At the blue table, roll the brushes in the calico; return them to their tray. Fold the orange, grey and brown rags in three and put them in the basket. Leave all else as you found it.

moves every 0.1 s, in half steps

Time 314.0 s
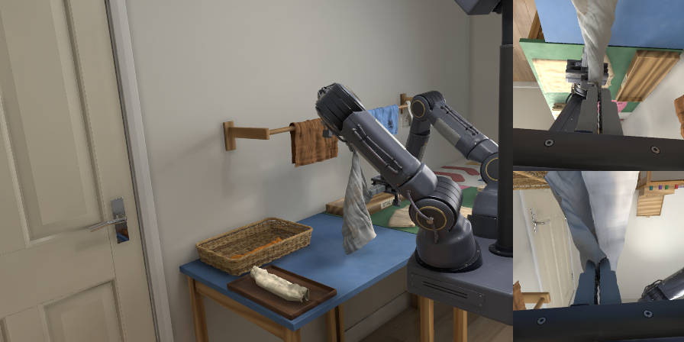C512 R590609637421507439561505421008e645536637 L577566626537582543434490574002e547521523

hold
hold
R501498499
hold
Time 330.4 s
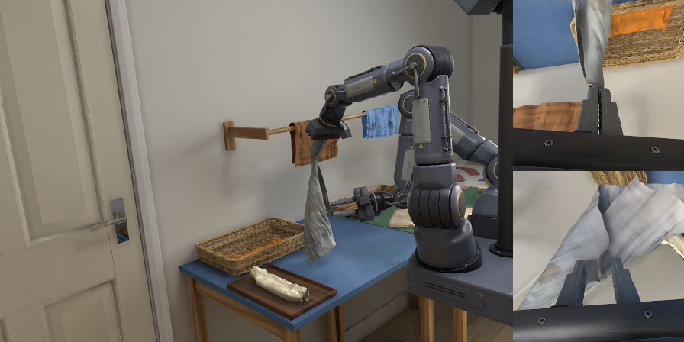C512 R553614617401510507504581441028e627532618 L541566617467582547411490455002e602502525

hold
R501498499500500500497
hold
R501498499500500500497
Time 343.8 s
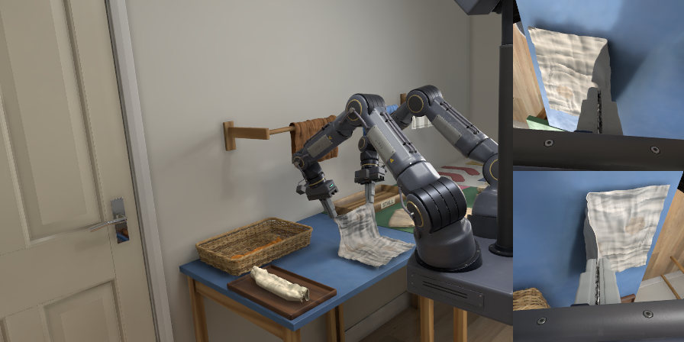C512 R595625657485588455566475430002e638530627 L555625624536593498440525576002e575529570

R482528522507502507500 L482528522507498507500
R488520516504502504500 L486520514506498506500
R493510507503502503500 L493510507
L499502501
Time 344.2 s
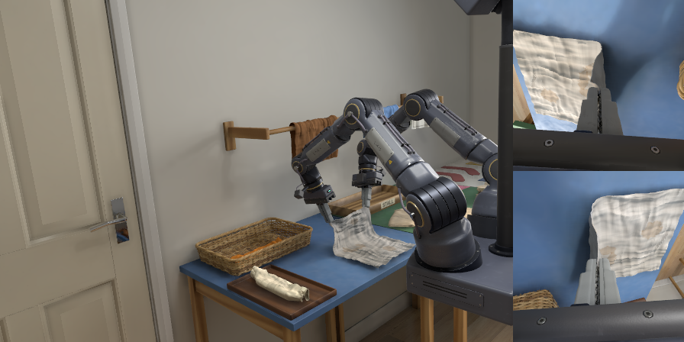C512 R593629661482589457566479428002e636533629 L553629627533594501439520576002e574532573

hold
R501498499
hold
hold
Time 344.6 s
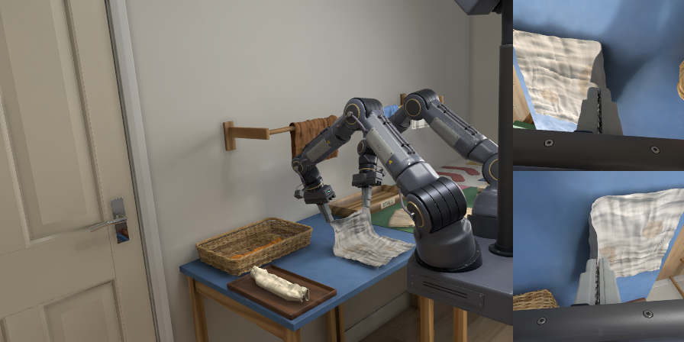C512 R593629661481589457566479428002e637533629 L553629627533594501439520576002e574532573

hold
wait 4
R493506507509502505500e494500494 L494508506507500507500
R488516516517504511500 L488516513516498512500
R485522519524506515500 L486522517522496518500
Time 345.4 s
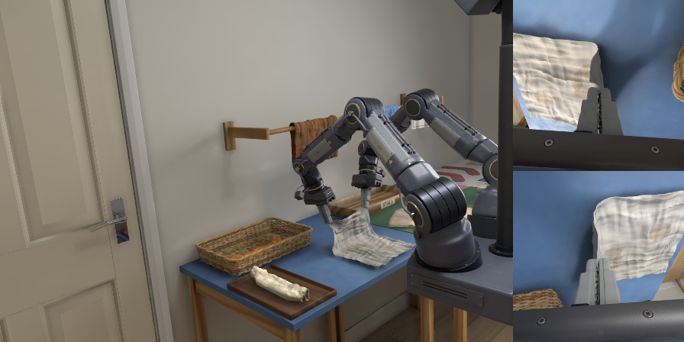C512 R591631662478590463566486426002e636533628 L551630628529596506438514577002e574531572

R485522516527506518500 L488520516524496521500
R493518504529508519500 L497518506527496523500
R505514491529508519500 L505514491529494522500
R517512480530508521500 L517512480530494523500
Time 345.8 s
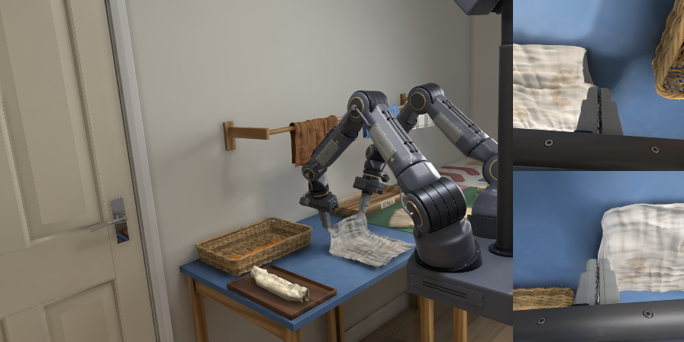C512 R590635664464592482562509422002e641527625 L550635630514596524435490575002e577525568

R522512474532508519500 L519512474529496522500
R522516474530508521500 L521516473527496523500
R519518477527506518500 L516518474524496521500
R515516484520506514500 L514518480519496515500
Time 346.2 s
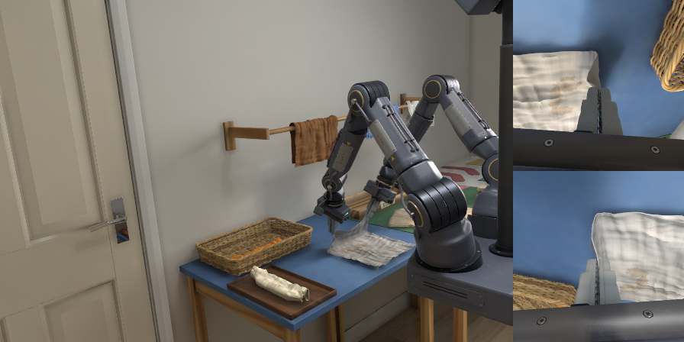C512 R594639659451587503555534424002e654522628 L555638624498590543436466569002e574520559

R512512487514504508500e556512537 L508512486514496511500
R511518486510502507500e562528551 L507512487511498508500
R510518484510502507500e588546570 L508512489510498507500
R512514487510502507500e609568577 L508512489509498508500
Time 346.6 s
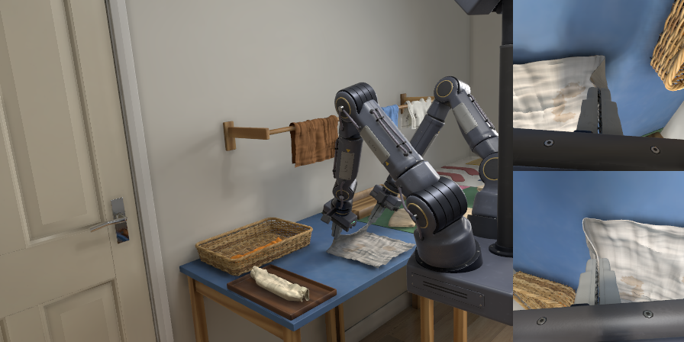C512 R596643655447584511552542425002e668527638 L556641622491586550438456564002e564522555

R511508488513502510500e616588575 L511516486512498511500e442528483
R514512486513502510500e599594564 L514518483514498511500
R511516486516504510500 L512522481514498508500
R511522483516504510500 L514526480513498510500
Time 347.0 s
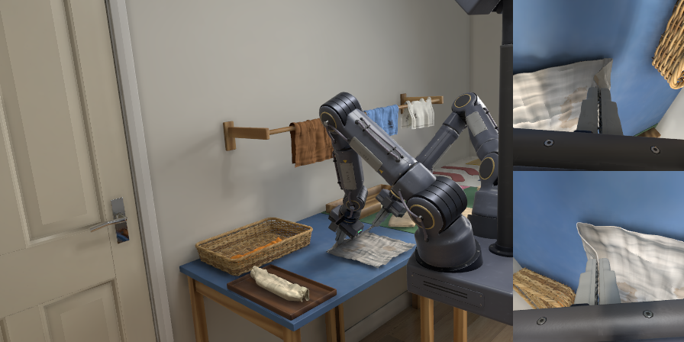C512 R599646653442579520547552429002e688545652 L559645619484580557440446559002e552529552

R512526481513504510500 L515528481511498508500
R514530480511504508500 L515530481511498508500
R511526483511502505500 L512526484510500507500
R510520487509502503500 L510520487507500504500
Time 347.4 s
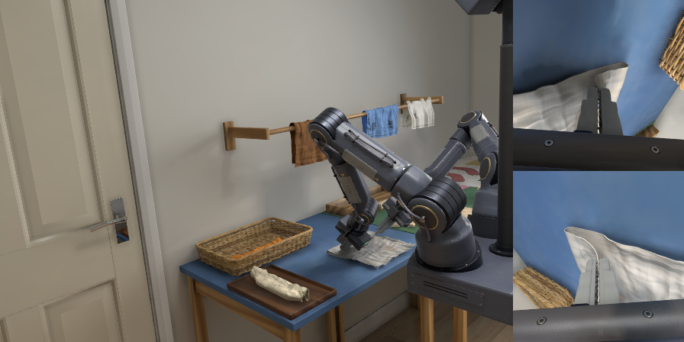C512 R602651650439574528542561433002e695561657 L562651616479575563443438554002e545538555

R505512491 L507512490503500503500
R503506494 L503506494
R501500496501500501500
hold
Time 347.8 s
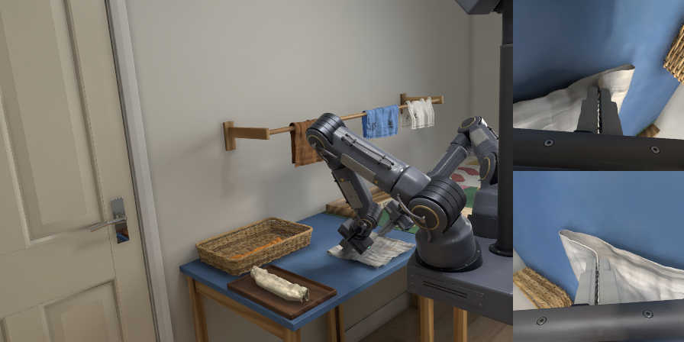C512 R602653649438573530542562434002e696565658 L562653614478574564444437554002e544541557

R501498499
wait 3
L499498499
hold
hold
R501502496 L503502494
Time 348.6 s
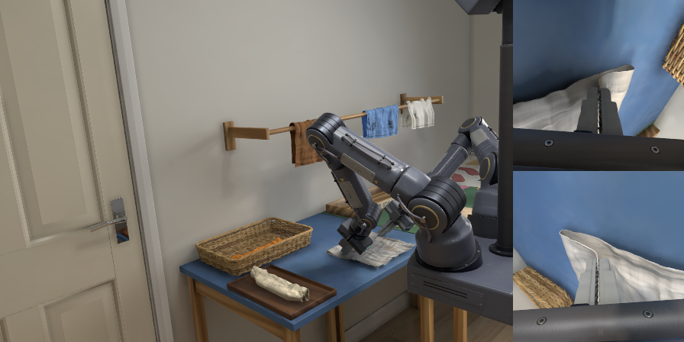C512 R602653649438572530541563434002e697565658 L562653615478574564444437554002e544541556

R503504494 L504504493
R506506494 L504504493
R506504494 L503504494
hold
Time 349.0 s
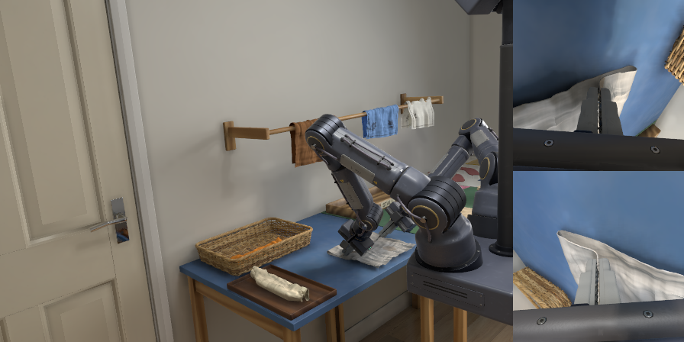C512 R603654648438572530541563434002e697567658 L563654614478574564444437553002e543542557

hold
hold
hold
R501498499501500499512 L500500497501500501512
hold
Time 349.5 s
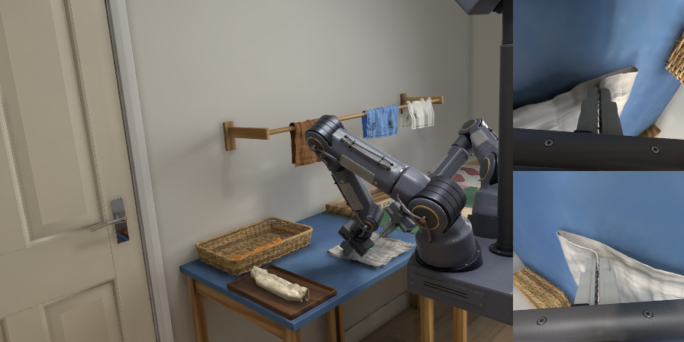C512 R603654648438573530541563434002e697567659 L563654613478574564444437553002e543542557

R500498497500500500500
L501498499
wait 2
L500498497
hold
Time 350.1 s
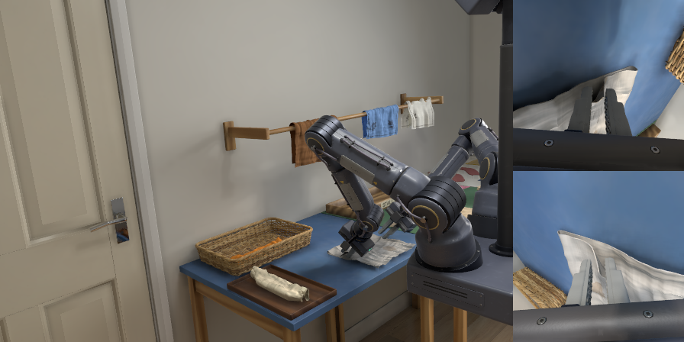C512 R603654648438573530541563434014e697567658 L563654613477573564444436553014e543543557

R506498494 L503496491
R513496490 L507496484
R521494484500498497500 L514494477499502499500
R526492478500494494500 L516492471494504500500
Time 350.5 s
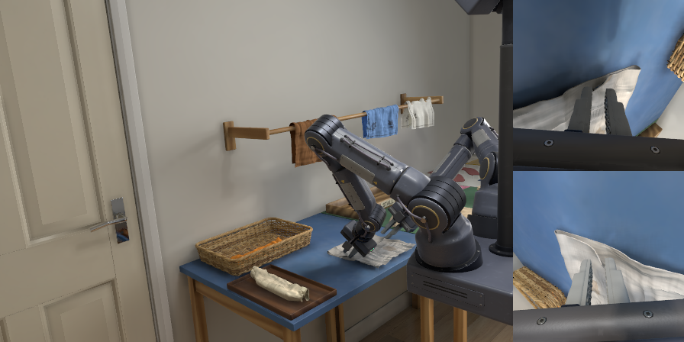C512 R606654646439573530543562434014e698566658 L565653610478574564444437554014e543542556

R526492475501492493500 L518492470493506502500
R524492475501492493500 L516492471493508502500
R517494483500494494500 L512494479494506500500
L505496489
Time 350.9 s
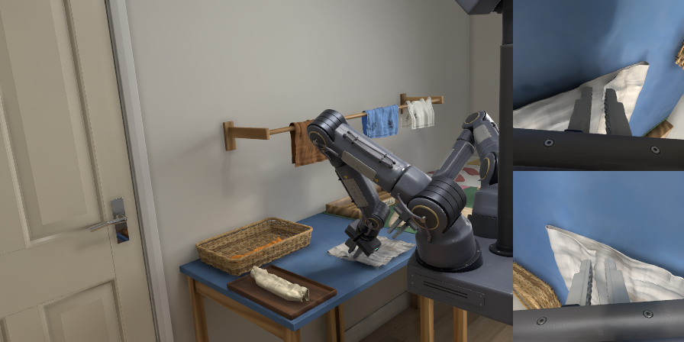C512 R611653642441576527549560437014e699560656 L567652605480577561447439559014e545539555

R503498497
hold
hold
R503496494504494493526 L506496497494508506526
R504494490507486487500 L508494494489514509500
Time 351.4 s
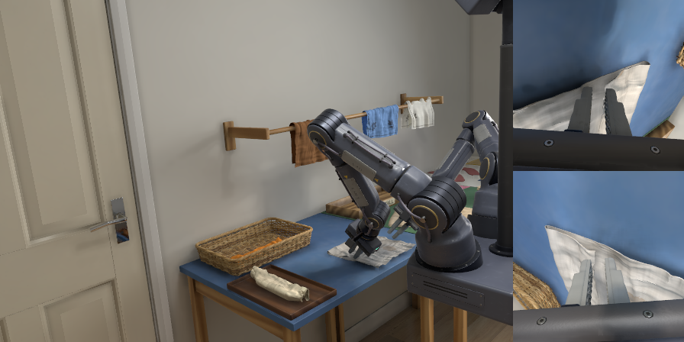C512 R611652642442577527551560438014e698559656 L568652605480577560449439561014e546538555

R504492487510482484500 L511492491485518510500
R505492486509480481500 L510494490483520509500
R507492484508478480500 L513492490482524510500
R507492484509476479500 L512490487482526510500
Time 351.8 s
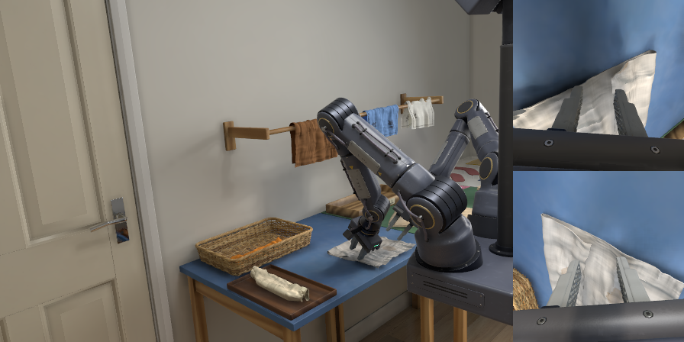C512 R612651639448582524566556450040e690547653 L570651603483583554464444575040e553530556

R510490484508474477500 L514490488482526510500
R508490483508472477500 L512492487479526510500
R508490483508470477500 L515492487479530510500
R508492483507470479500e454450461 L515492487480530509500
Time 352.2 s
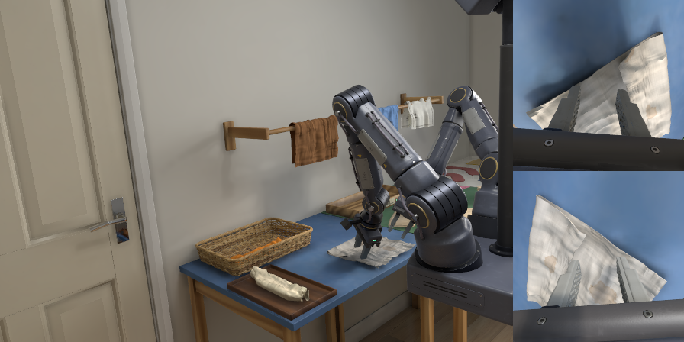C512 R614650636458588520583547469040e680535646 L573649601487589544484454587040e565523557

R508492483505472480500e455454460 L514494488480530509500
R510494484505470480500e452456457 L514494488480530509500
R510498484505470480500e451462459 L514496488482528507500
R507500484504472482500e451468459 L514498488483528506500
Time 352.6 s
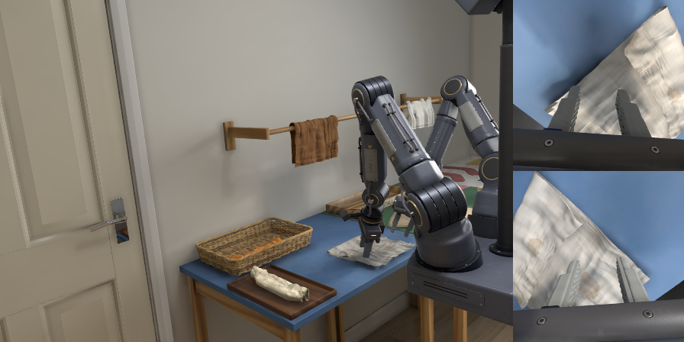C512 R615649633467593515593535489040e671525637 L576648599490593534506466594040e579518559

R508502483504470482500e450472460 L514502488485530505500
R508502483504468482500e450476460 L515504487483532506500
R509504481502466480500e453482466 L515506487483534506500
R509506481502466480500e464494480 L517506485482534505500
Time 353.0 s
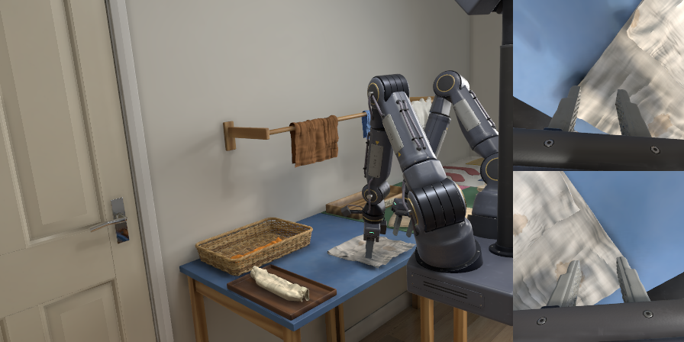C512 R617649630476597511597522511040e661520629 L579649597493597525529478593040e590517562

R508508480501466482500 L515508484483534503500
R509510481500464483500 L517508485484534502500
R509510481498464482500 L517508488484534502500
R509510481497466483500 L517510488484534502500
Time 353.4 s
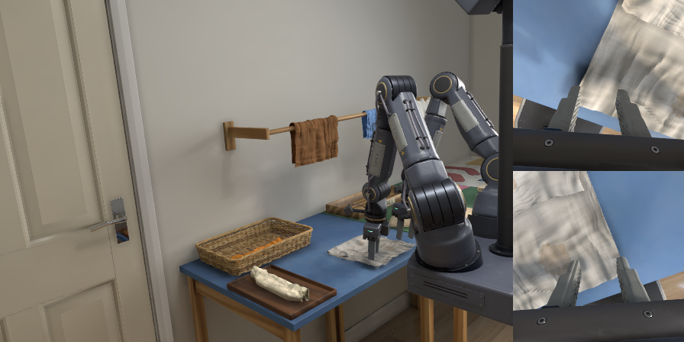C512 R618651627487599507593510535040e659522631 L582651594496599514551490585040e596518565

R509508481497468486500 L517510488486532500500
R508508483498468487500 L515508487487530499500
R505506486497472489500 L514506488487528499500
R504506487498476490500 L511506491490524499500
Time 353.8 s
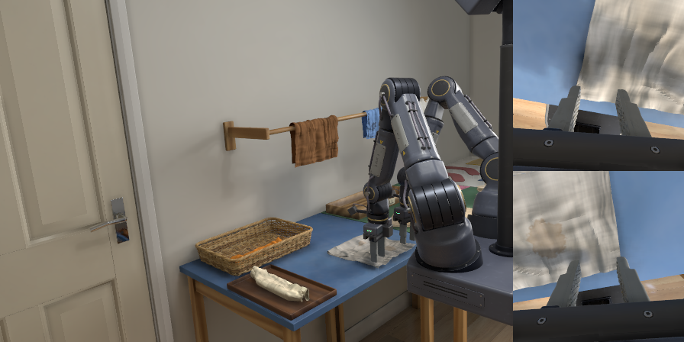C512 R620653623496600502583502555040e658526634 L585653592499600505569497572040e599520567

R505506489498480493500 L510506493491518497500
R504504490497486494500 L507504493494514497500
R503500494498492496500 L503500494497508500500
hold
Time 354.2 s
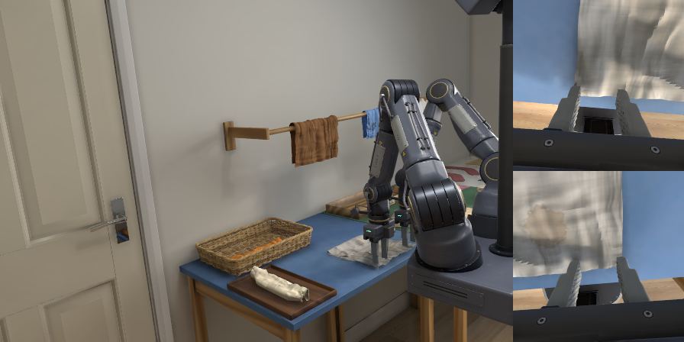C512 R621654622500600501577500564040e658528636 L587654591500600500576500565040e599521568

L500498497500500500500
hold
L500500500
R500504497 L501504499
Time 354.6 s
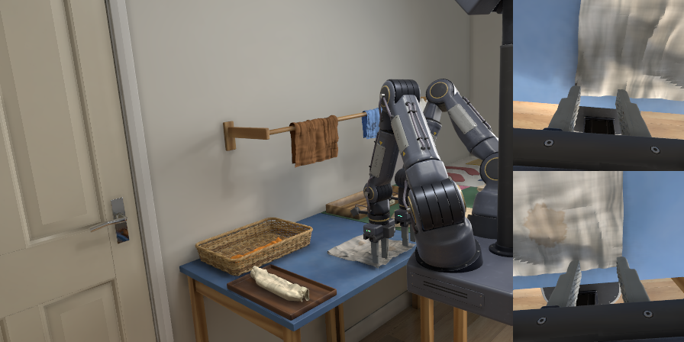C512 R621654622500600501577499564040e658528636 L587654591500600500576500565040e599521568

R500508497 L501508499
R500512497 L501512496
R503514497 L501514496
R503514497 L501516496
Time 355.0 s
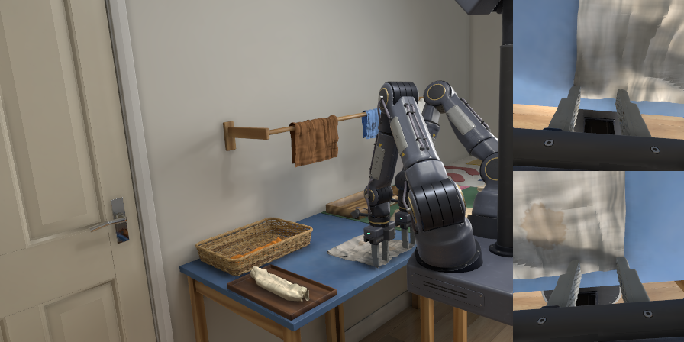C512 R621656622500600501577499564040e655529637 L587656591500600500576500565040e598523570

R501514496 L501514496
R498512496 L501510496
R500508497 L501508496
hold
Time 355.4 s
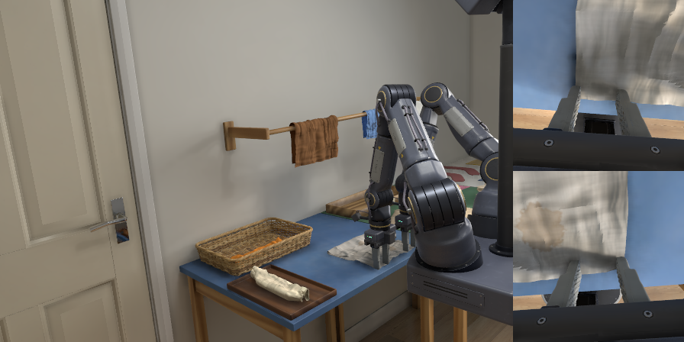C512 R621658621500600501577500564040e653530637 L587658591500600500576500565040e597524572

hold
hold
R503504497500500500497 L501502499500500500497
L501502499500500500508
hold
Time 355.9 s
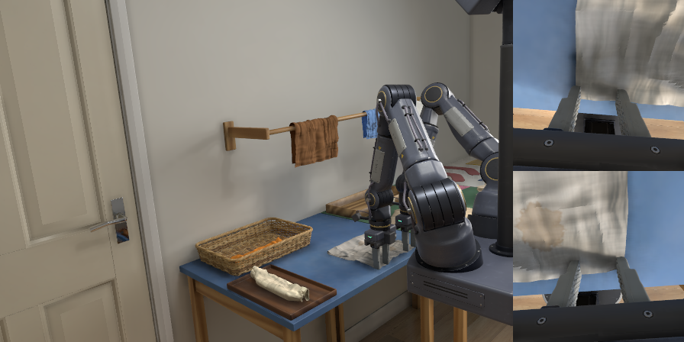C512 R621658621499600501577500564040e654530637 L587658591500600500576500565037e597524572

R500504497501500499508 L499502499500500500497
hold
R501504499501500499497
L501502499500500500508
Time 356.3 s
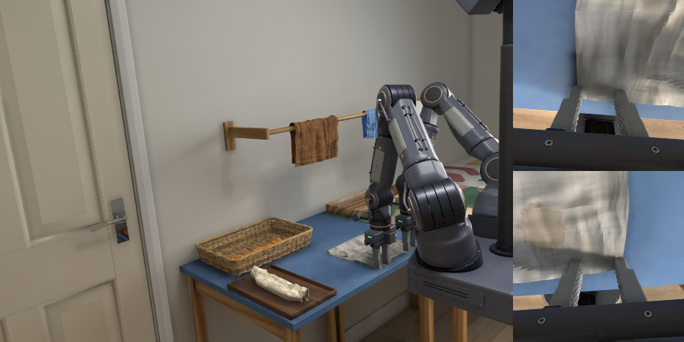C512 R621658621500600501577500564037e653530637 L587658591500600500576500564034e597524572

L501502499500500500497
R501504499499500499508
R503504500499500499497
hold
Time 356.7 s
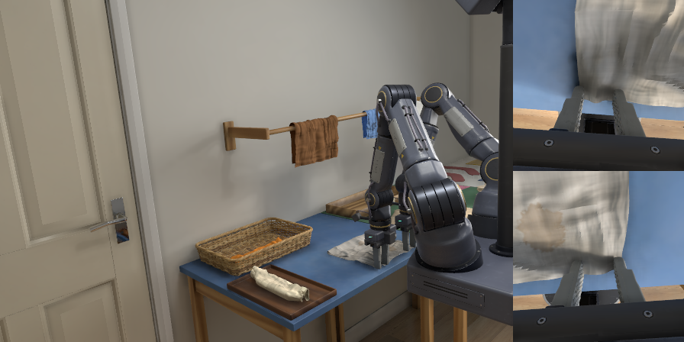C512 R621658621500600500577500564034e654531637 L587658591500600500576500564031e597524572

L500502497500500500497
R501504499501500499497
L500502497500500500497
R504504498501500499497
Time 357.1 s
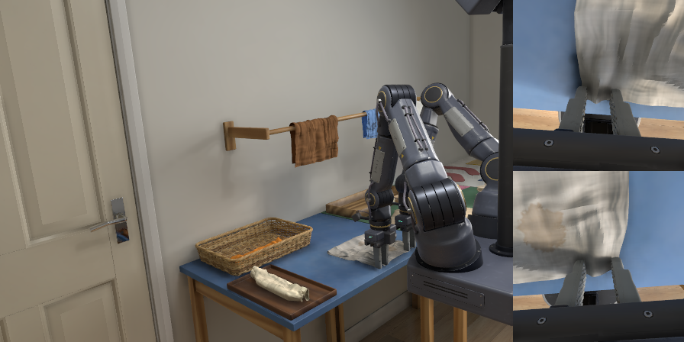C512 R621658621500600501577500564028e653531637 L587658591500600500577500564026e597524572

L500502497500500500497
R504504498501500499497
L500502497500500500497
R503504500501502499497
